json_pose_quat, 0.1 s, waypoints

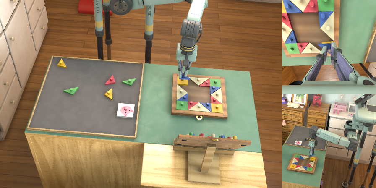R 575 322 828, 0 -1 -100, -4 -100 1, 10. Base. Camera 1782 208 2022, -66 -4 -75, -9 100 3
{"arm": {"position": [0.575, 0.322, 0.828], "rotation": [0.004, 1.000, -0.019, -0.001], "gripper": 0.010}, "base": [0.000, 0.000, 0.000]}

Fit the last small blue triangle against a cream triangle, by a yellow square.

{"arm": {"position": [0.574, 0.367, 0.819], "rotation": [-0.001, 1.000, -0.022, 0.000], "gripper": 0.000}}
